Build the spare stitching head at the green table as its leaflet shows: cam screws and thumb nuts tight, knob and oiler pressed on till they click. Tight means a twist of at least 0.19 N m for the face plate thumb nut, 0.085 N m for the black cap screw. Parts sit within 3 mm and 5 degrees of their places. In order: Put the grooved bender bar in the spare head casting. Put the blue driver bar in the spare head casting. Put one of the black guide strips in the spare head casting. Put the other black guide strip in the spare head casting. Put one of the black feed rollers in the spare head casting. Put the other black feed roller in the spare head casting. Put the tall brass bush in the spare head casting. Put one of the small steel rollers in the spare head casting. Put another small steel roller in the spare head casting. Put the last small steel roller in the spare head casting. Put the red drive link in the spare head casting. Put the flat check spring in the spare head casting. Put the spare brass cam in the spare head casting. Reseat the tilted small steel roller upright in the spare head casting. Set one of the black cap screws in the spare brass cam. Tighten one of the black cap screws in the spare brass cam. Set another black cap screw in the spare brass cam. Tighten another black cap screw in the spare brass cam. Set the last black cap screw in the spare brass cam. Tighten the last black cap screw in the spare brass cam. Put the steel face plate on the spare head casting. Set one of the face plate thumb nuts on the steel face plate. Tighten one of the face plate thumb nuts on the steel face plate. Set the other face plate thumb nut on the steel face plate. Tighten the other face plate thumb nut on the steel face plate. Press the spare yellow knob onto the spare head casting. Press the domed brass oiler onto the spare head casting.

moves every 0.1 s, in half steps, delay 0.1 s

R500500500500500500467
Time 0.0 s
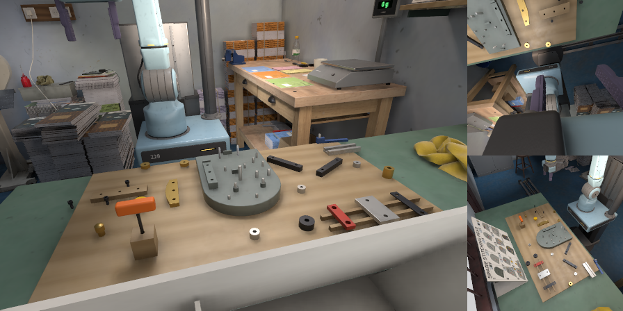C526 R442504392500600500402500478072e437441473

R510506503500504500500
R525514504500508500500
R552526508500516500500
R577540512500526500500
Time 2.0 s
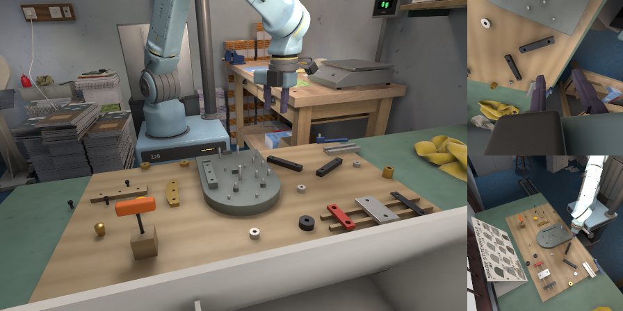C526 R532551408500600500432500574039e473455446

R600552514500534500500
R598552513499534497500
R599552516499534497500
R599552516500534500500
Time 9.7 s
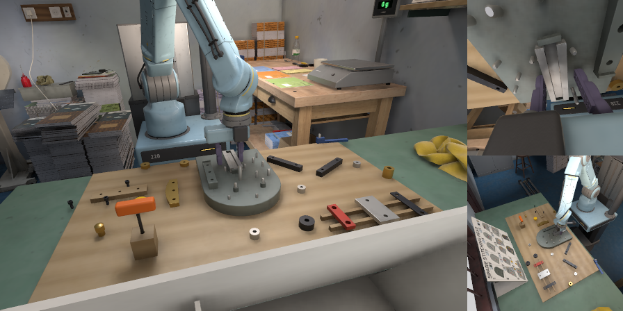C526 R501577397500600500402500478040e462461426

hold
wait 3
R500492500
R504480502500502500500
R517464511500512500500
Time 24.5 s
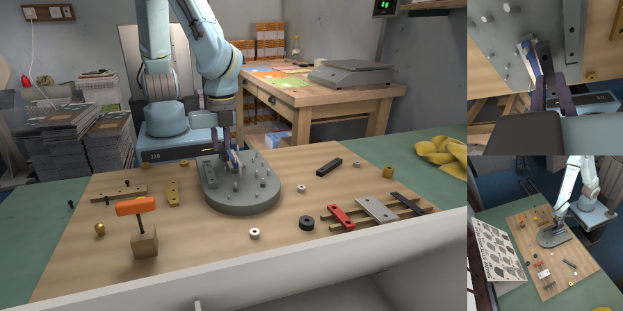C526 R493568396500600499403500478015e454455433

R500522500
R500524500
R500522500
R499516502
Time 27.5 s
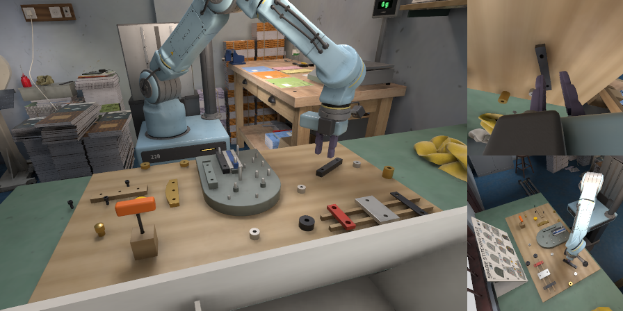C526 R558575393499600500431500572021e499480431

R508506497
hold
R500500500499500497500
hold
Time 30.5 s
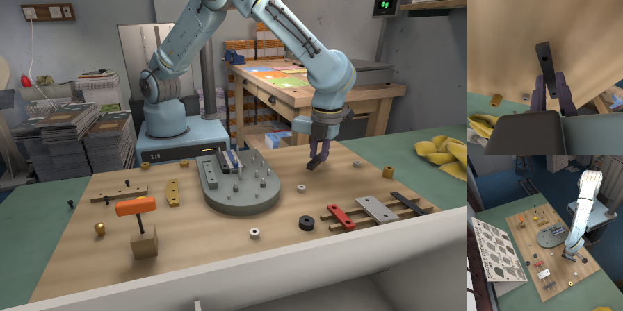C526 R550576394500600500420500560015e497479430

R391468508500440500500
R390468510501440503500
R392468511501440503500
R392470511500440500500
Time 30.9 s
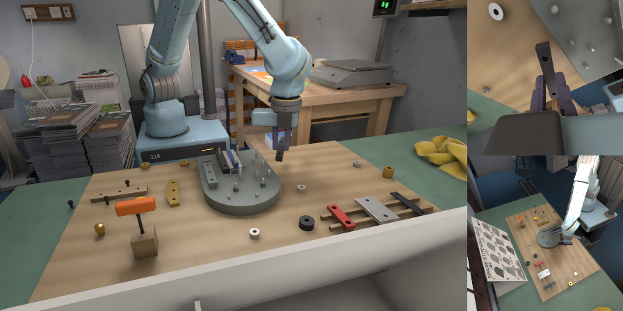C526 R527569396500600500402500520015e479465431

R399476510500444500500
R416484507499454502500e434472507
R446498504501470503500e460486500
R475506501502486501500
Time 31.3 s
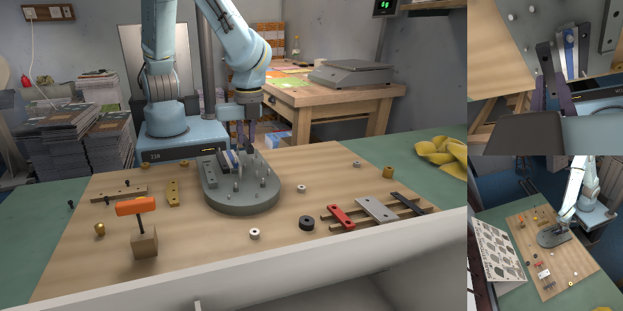C526 R506565398500600499402500481015e462457433

R495508502
hold
hold
hold
R501504498498500499500
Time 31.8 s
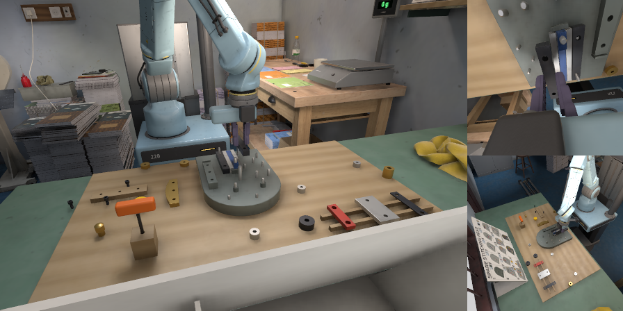C526 R505566398499600500403499478015e460456433

R499508497
R499510497
R500510500
R500516500
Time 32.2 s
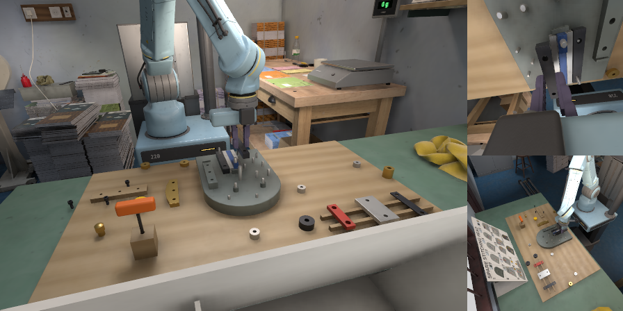C526 R505568398500600499403500478015e460457432

R500522500
R500524500
R499522502
R499516502
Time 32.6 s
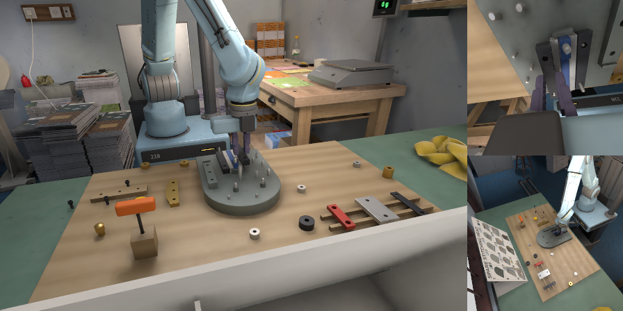C526 R505572398500600499403500478015e462459430

R500508500
R501502498
hold
hold
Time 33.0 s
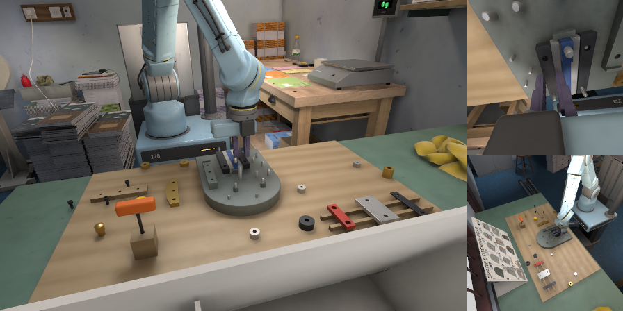C526 R505574398500600499403500478015e463460428

R500500500499500502510
R500500500499500502506
hold
hold
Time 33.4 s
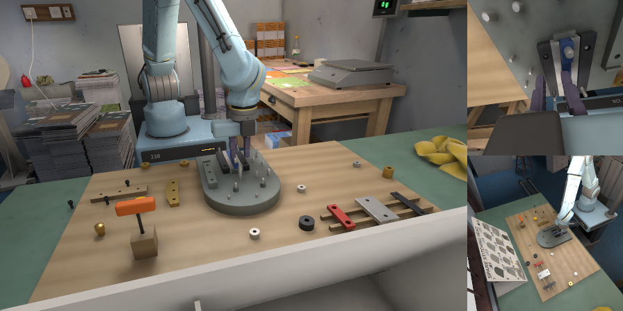C526 R505574398499600499403499478021e464460429

hold
hold
R500488500500500500514
R505476494
R516464472
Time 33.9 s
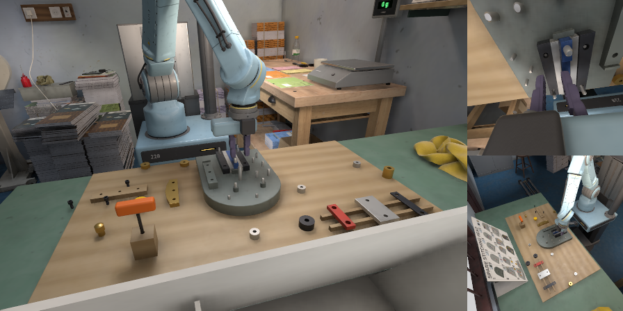C526 R505573398499600499403499478028e464460429

R530462445
R545472419
R555490403501500498500
R557506394
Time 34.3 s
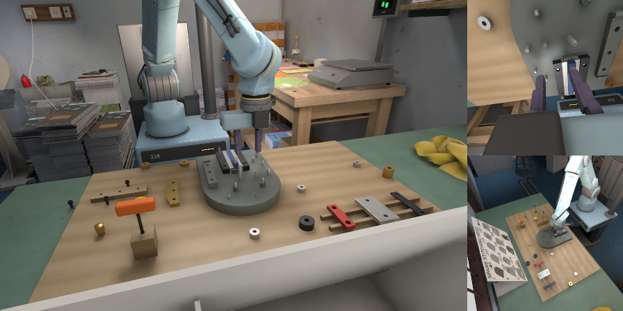C526 R513566384499600499403499478035e464462426

R557516394
R556524396
R557528399
R551528407
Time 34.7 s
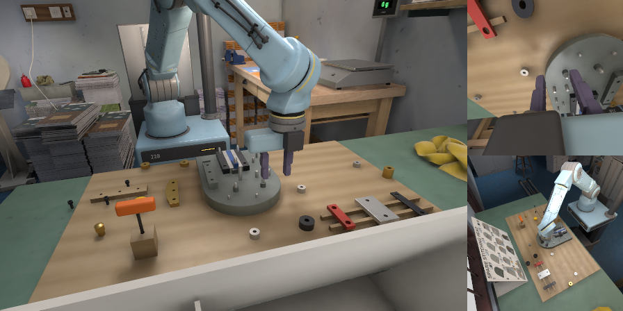C526 R525569361500600500403500478035e473477412

R547526416
R537524436
R521522462500500500500
R508514484
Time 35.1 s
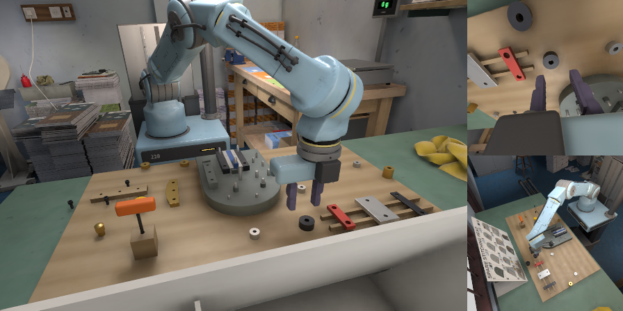C526 R534575345499600500403500478035e482496403

R503506495
hold
hold
R502514501
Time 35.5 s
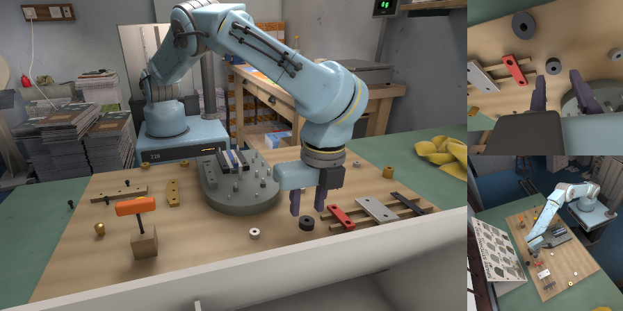C526 R535576344500600500403500478035e483500402

R503524499
R503530499
R500528500
R497522501
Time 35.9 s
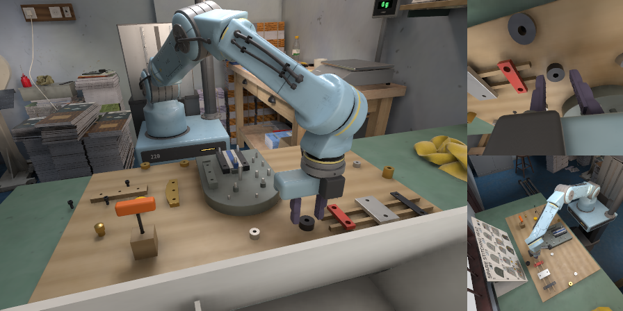C526 R535581344499600500403499478035e484502401

R498514499
R498506499
hold
hold
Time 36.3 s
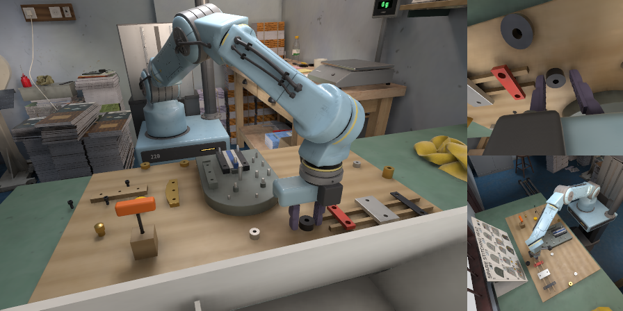C526 R535584344500600500403500478035e484503400

hold
R500500500500500500465
hold
hold
hold
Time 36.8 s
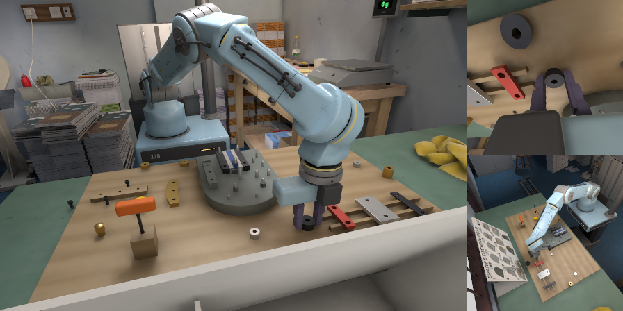C526 R535583344500600500403499478026e484503400

R500498500
R500490500e492496498
R497480505500504500500
R487466522500514500500
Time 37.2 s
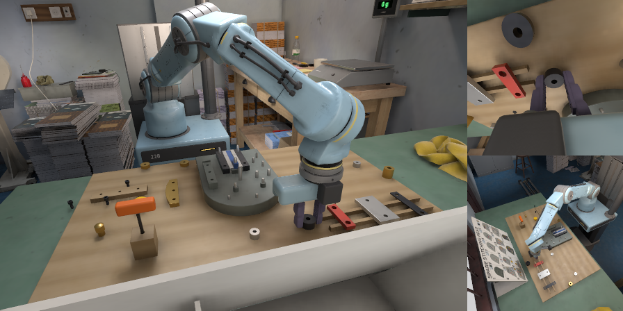C526 R535582344500600500402500478026e483503400

R474454543500526500500
R459448564500540500500
R449452580500550500500
R444458586500554500500
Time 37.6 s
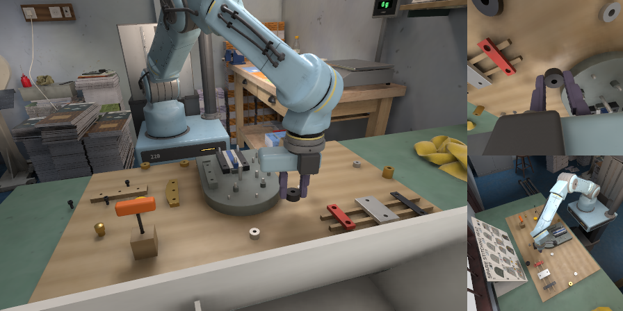C526 R528573355500600499400500502026e478488406

R443466588502554501500
R449486580502548501500
R460506567502540501500
R476518539502524501500
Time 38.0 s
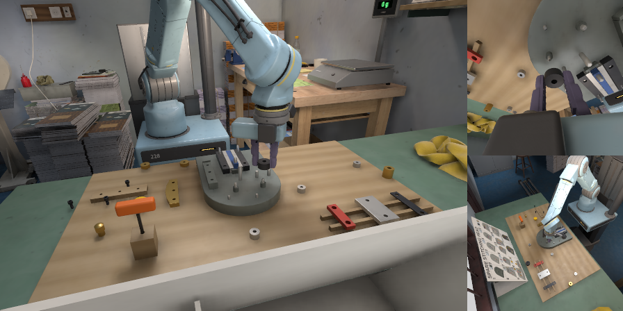C526 R516568373500600499408500538026e472470420

R490520515500510500500
R496514503
hold
hold
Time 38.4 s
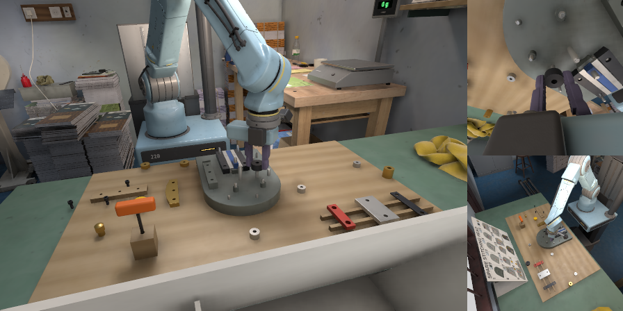C526 R514571376500600500411500546026e472468422

hold
R500506500
R498512499
R498512499
R498510499
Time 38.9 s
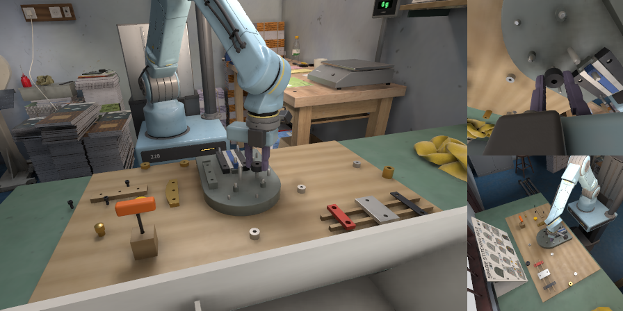C526 R514572376500600500411500545026e472468421

R500516500
R500524500
R500518500
R500508500
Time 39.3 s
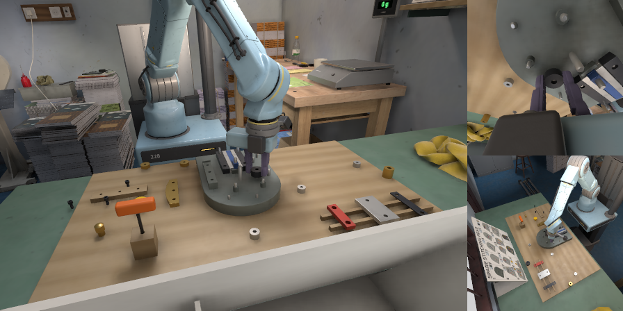C526 R514576376500600500411500546025e473470420

hold
hold
R500500500500500500510
R500500500500500500508
hold
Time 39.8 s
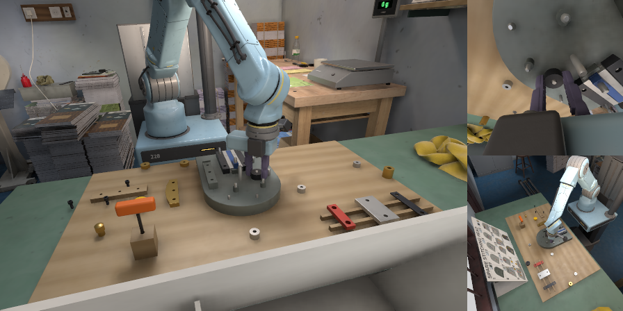C526 R514577376500600500411500546026e473470420

hold
hold
hold
R502490501
R504476497
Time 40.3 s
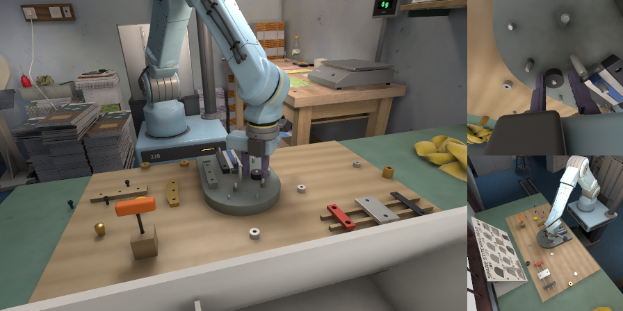C526 R514577376500600500411500546033e473470420

R509456487499496502500
R518448473497488501500
R536464446495476502500
R551492420492466503500e523550458
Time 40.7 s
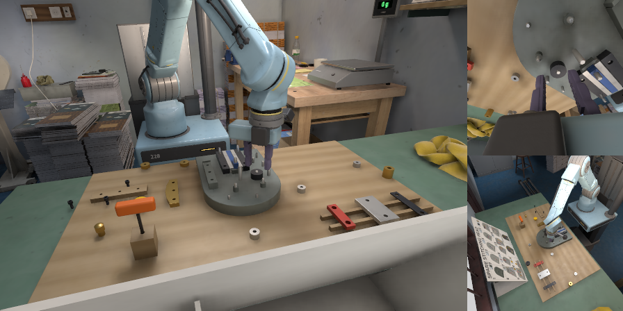C526 R516569373499600499409500542033e472468422

R562512403491460504500e532572445
R563518400489458504500
R563520404488460501500
R562522408489460499500
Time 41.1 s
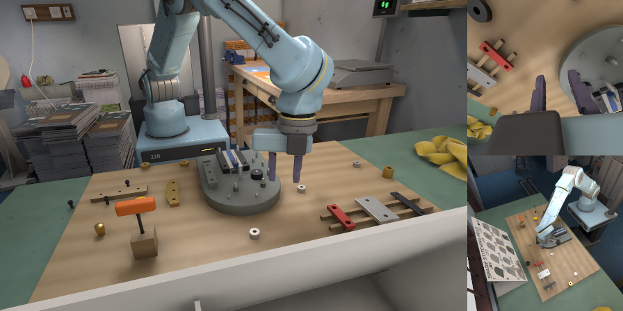C526 R528569354498600492401499515033e479482411

R554518419491466500500
R547518429491472500500
R540516437492474498500
R530518453495480497500
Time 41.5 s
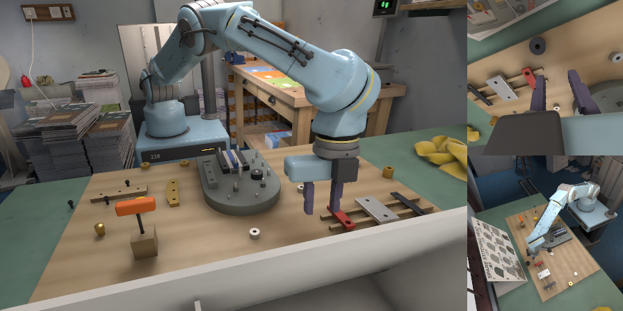C526 R540572336501599486401499489033e487502403

R521518470496488498500
R511512487496494498500
hold
R499500497
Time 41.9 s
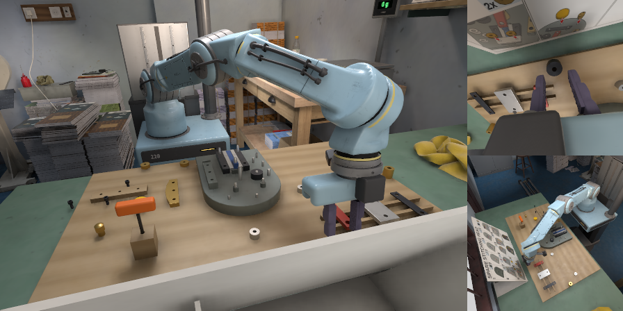C526 R545576329503599483402500478033e491515400

hold
hold
R500512500
R500526500501500503500
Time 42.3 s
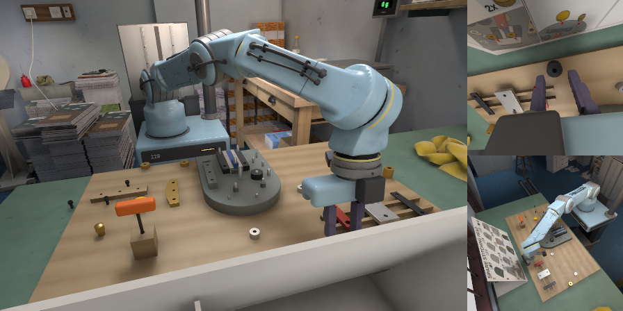C526 R545576329504598483402500478033e491515400

R500534500
R500530500500500500500
R500520500
R498514499
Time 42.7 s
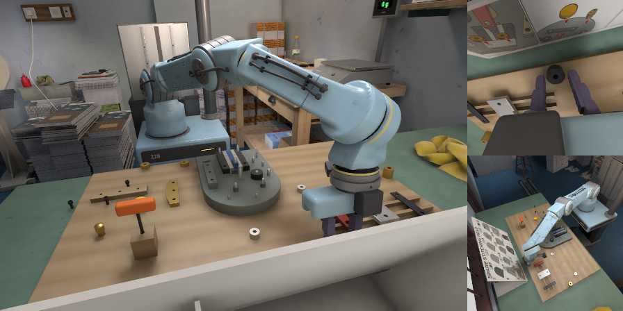C526 R545582329503599483402499478033e492518399

R500508500
hold
R500500500
hold
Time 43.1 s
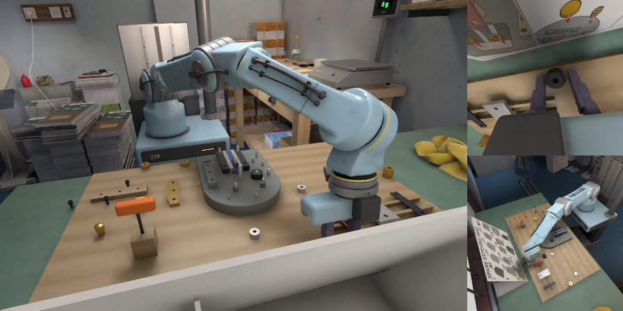C526 R545584329503598483402499478033e492519399

R500500500500500500467
hold
hold
hold
R500498500
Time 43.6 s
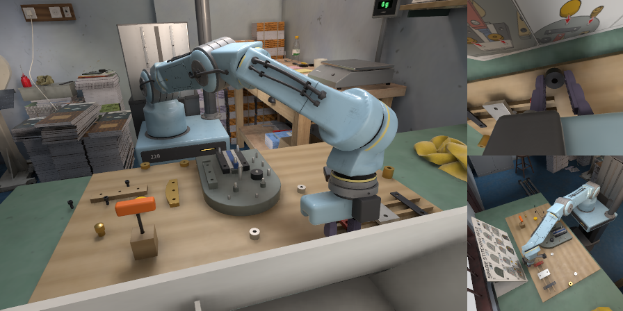C526 R545584329503598483402499478027e492519399

R499490502
R496480507500504500500
R486466524500520500500
R476454544500536500500
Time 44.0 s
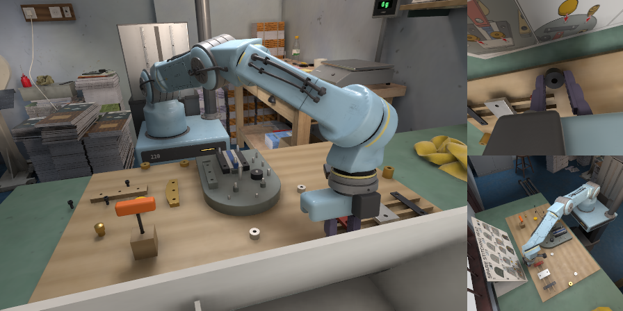C526 R545582330503598483402499479027e491517399

R466460564500546500500
R462476572500552500500
R457482581500560500500
R454478591502566501500e487414556
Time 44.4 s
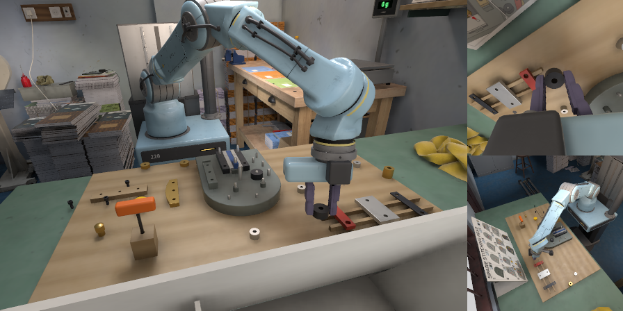C526 R538574342498598482401500512027e488495407

R451478598502570501500e489420562
R449482597502572501500e494428566
R453488595502570501500e496440563
R458494584501562503500e496454552
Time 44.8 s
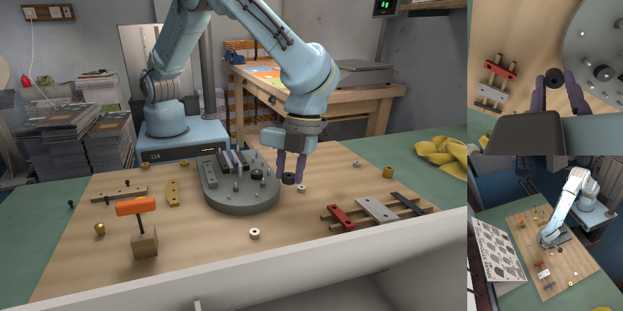C526 R527570363490598486420500560027e485477421

R469504563501546503500
R485510535500524500500
R495512511500510500500
hold
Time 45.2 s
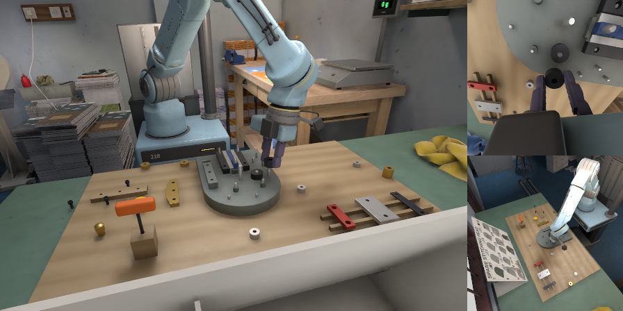C526 R520570376485598490445500583027e485470429

hold
hold
R499506502
R499510502
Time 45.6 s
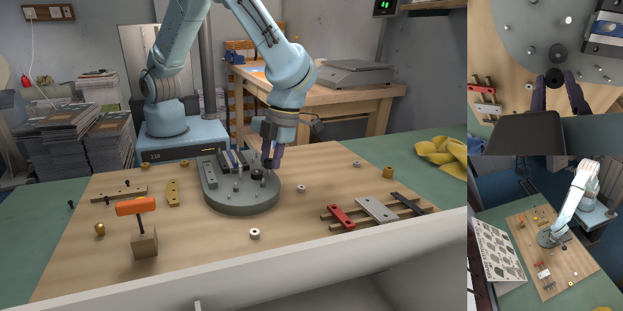C526 R520571376485598490446500584027e485471429

R499512502
R500510500
R500518500
R500524500
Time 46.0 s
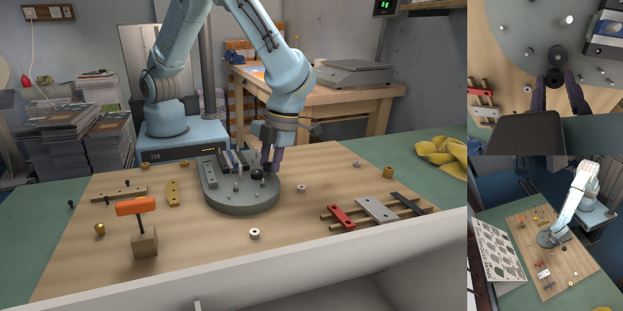C526 R520574377485598490446500584027e486471428

R500518500
R500506500
R500502500
hold
hold
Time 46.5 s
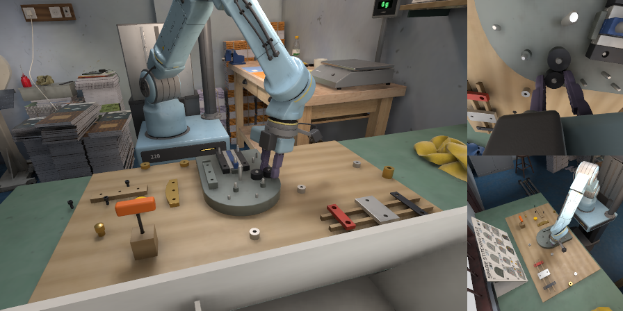C526 R520577377485598490446500584027e487473427

R500500500500500500510
R500500500500500500506
hold
hold
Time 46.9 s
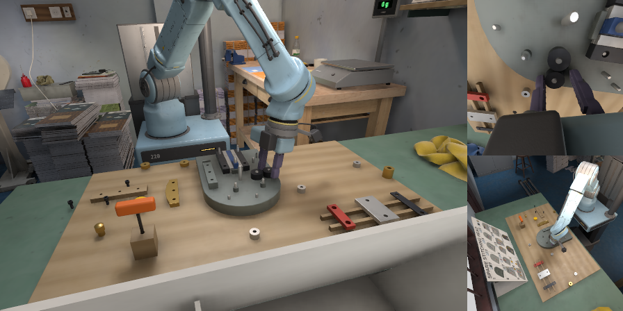C526 R520577377485598490446500584033e487473427

hold
hold
R501490498
R504480497500498500500
R518470500501482498500
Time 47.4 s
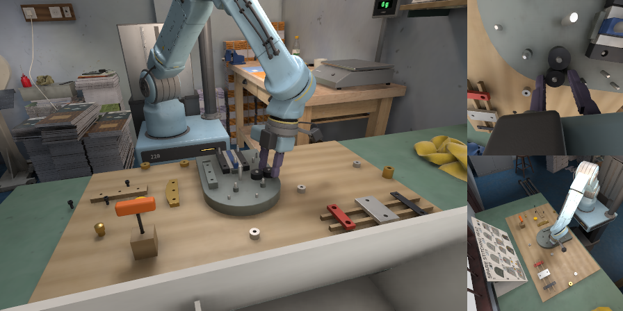C526 R520576376485598490446500584033e487473427

R534470504503460499500
R556482508504434497500
R576494509504414497500
R584502511505406498500
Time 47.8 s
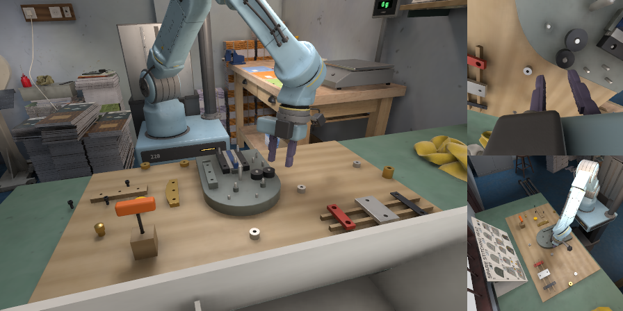C526 R529571377490599488419499558033e486472428

R588502513506402496500
R586502512505402498500
R583502513506402501500
R582502514506406501500
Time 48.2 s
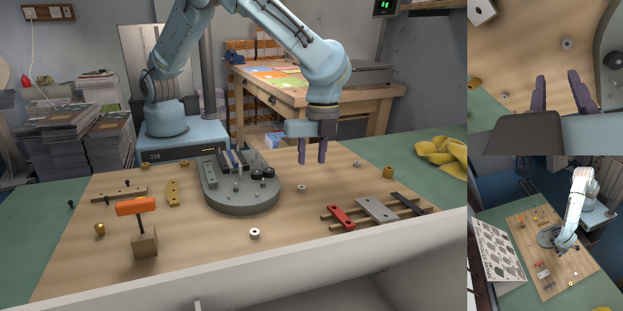C526 R548571380500599489401499488033e488477423

R579502513506408501500
R576502513505410503500e528558471
R574504513504412502500e533564474
R571502511503416504500e539564488
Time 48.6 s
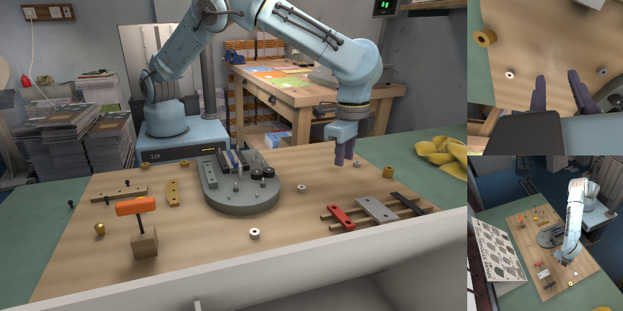C526 R565571383504600496431499427033e494488417

R568502512503418504500
R564502510503422504500
R558504509500430504500
R552506508498438504500
